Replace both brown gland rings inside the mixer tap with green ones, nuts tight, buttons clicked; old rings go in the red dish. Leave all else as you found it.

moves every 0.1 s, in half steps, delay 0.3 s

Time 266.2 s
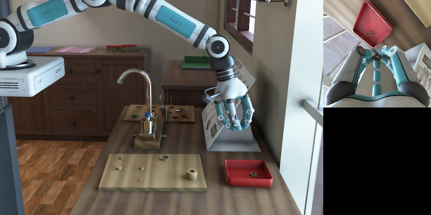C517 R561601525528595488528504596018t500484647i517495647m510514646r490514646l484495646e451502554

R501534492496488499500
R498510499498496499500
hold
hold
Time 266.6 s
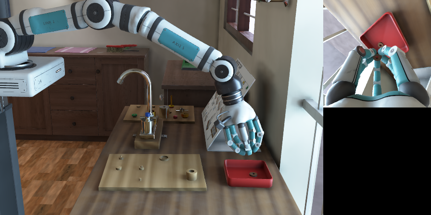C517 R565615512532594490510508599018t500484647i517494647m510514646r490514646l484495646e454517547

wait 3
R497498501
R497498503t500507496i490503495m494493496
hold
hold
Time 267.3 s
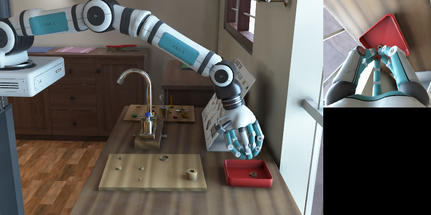C517 R565616512532594489508508599018t500484647i517494647m510514646r490514646l484495646e455518547

R498498499
hold
R497508497
R497528490
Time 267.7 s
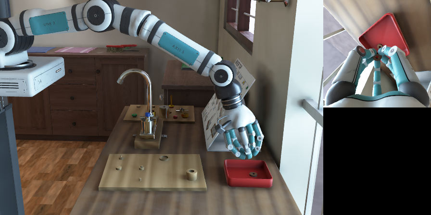C517 R565616512532594489508508599018t500484646i517495647m510514647r490514647l484495646e455517547

R496546486
R498554487
R497548490
R498534495
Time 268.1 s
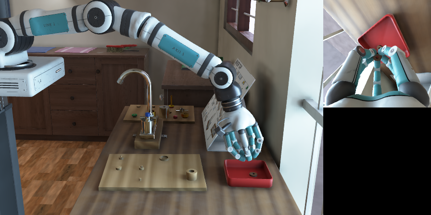C517 R565619511532594489508508599018t500484646i517495647m510514647r490514647l484495646e455520546

R498516499501500498500
hold
hold
hold
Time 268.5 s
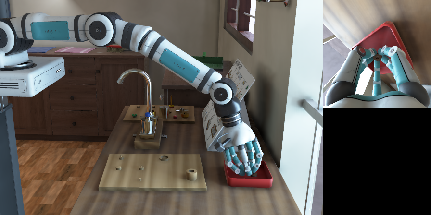C517 R565630509532594490508508599018t500484646i517495647m510514647r490514647l484495646e456529545

hold
Rt500503499i495502498m496496498r503496498l504501498
Rt500499500i499500500m500499500r500499500l501500500
Ri501500500m500501500r500501500l499500500
Rm501501500r500501500
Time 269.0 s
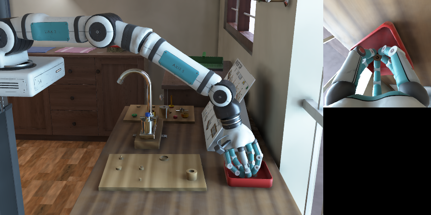C517 R565630509533594490508508599018t500484646i517495647m510514647r490514647l484495646e456529545

R496498499500498500500t500500499i501500499r500501499l499500499
R496492499t500499499i501499499m501501499r499501499
R498466499502506501500t500494500i505498500m503504500r497504500l495498500
R497436501502512501500t500492500i506498500m504505499r496506500l493497500
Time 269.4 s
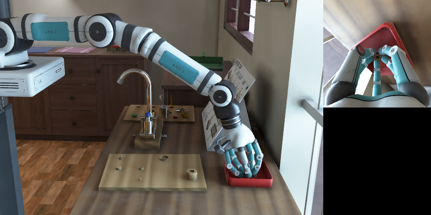C517 R565630509533594490508508599021t500483647i518494647m511516647r489515647l482495647e456529545

R494410506504518501500r497504500l494498501
R489394513506524502500l497499500
R485386520506526502500
R479390529506526502500
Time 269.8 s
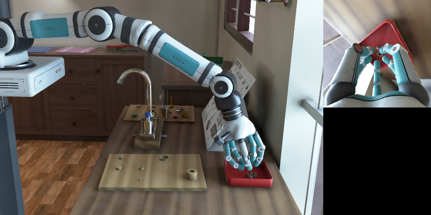C517 R564622509532594489513507599031t500476646i523493647m514519647r486519647l478493646e455524545

R471396541506526502500
R464404549505526504500
R456412559505526504500
R451422568506526502500
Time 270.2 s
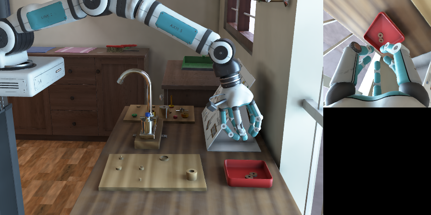C517 R561599514529595487532503595035t500474646i524492647m515521646r485520646l476492646e452506549

R447432575506526502500
R443442580507526504500
R439452585507526504500
R438460587506526502500
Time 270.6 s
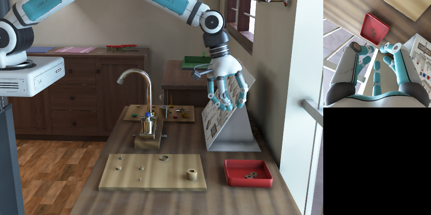C517 R552581528525596486549500587035t500474646i525492647m515521646r485520646l476492646e444487556

R436468588506526502500
R436474588507526504500
R435480590507524504500
R435484590506524502500
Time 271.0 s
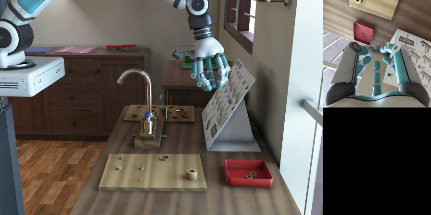C517 R539571546521597485565498576035t500474646i525492647m515521646r485520646l476492646e433473565

R435488592506526502500
R435492592508526503500
R433496589507526504500
R433500589507526504500
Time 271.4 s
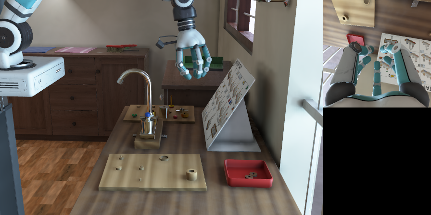C517 R526567566517597485578496562035t500474646i525492647m515521646r485520646l476492646e423464573

R435502590506526502500
R435504590506526502500
R433508589508526503500
R433514589508526503500
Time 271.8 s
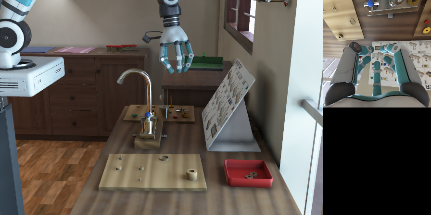C517 R512567586512598487589495545035t500474646i525492647m515521646r485520646l476492646e415459579

R436520588508526503500
R436524588506526502500
R437530586506526502500
R437538584508526503500
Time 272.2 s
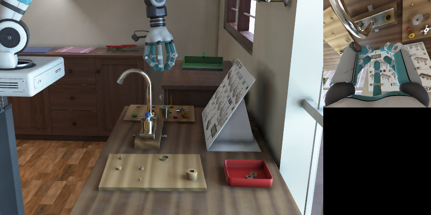C517 R498570606509599488596495527035t500474646i525492647m515521646r485520646l476492646e409457584

R441548579508526503500
R444554576508526503500
R446566570508526503500
R451576561508526503500
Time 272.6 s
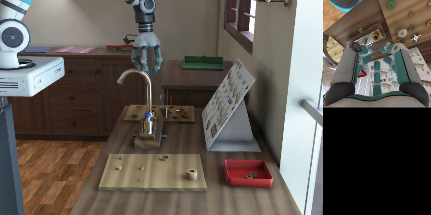C517 R485578625506599491600495507035t500474646i525492647m515521646r485520646l476492646e407457590

R461588552506526502500
R467594541506526502500
R474602531508524503500
R482602521508524501500
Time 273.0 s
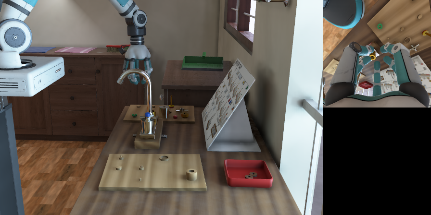C517 R475593640502600494599497488035t500474646i525492647m515521646r485520646l476492646e410461599

R490588509506522500500
R495568502504518499500
R496536499504512501500
R496510499502504501500
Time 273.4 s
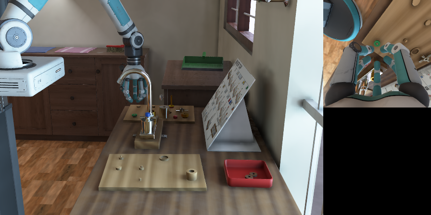C517 R470615646500600498595499469035t500474646i525492647m515521646r485520646l476492646e419470609

hold
hold
hold
hold
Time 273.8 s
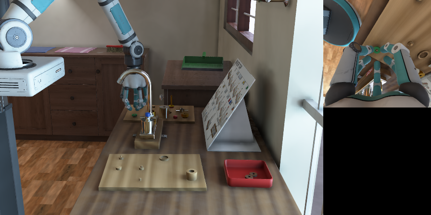C517 R470622647500600500593500463035t500474646i525492647m515521646r485520646l476492646e423475612

hold
R499498496
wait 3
R499520497
R499542496
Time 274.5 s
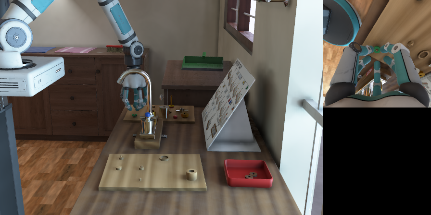C517 R470622646500600500593500463035t500474646i525492647m515521646r485520646l476492646e423475612

R499544496
R499528497
R496512499
hold
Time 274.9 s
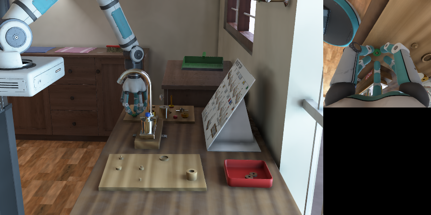C517 R470628646500600499593500463035t500474646i525492647m515521646r485520646l476492646e426478613

hold
hold
hold
Rt500502501i496501500m498498500r502497500l503501500
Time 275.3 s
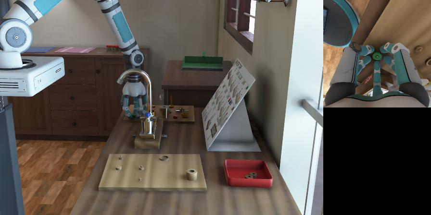C517 R470631646500600500593500463035t500474646i525492647m515521646r485520646l476492646e427481614

Rt500504500i495502500m497497500r503496500l504501500
Rt500504500m497497500
Rt500505500i495502500m497496500r503496500l504501500
R499498497501498498500t500504500i495502500m498496500r503496500l504502500
Rt500504500i495501500m498496500r503496500l504502500
Rt500505500i494502500m497496500r503496500l504502500
R498494499t500499500i499500499m497496500r500499500l501500500
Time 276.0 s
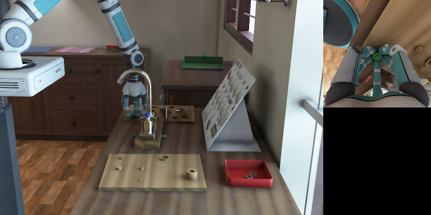C517 R470631646500600500593500463026t500479646i520494647m513518646r488516647l480493646e427481614

R498480499t500499500m497496500l500499500
R503464503t500503498i494501497m498498498r503495497l504501498
R524452521t500508497i489503495m496495496r506492495l509503495
R547450542t500510496i488504495m496494495r508491494l512504494
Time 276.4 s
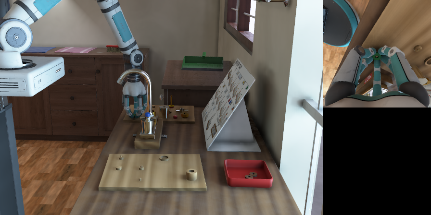C517 R470630646501600500593499464020t500482647i517495648m510514647r490515648l482495647e427480614

R563460556t500508497
R570468562i489502495m495494496
R571472563
R571476563i488502494r506491495l510502495
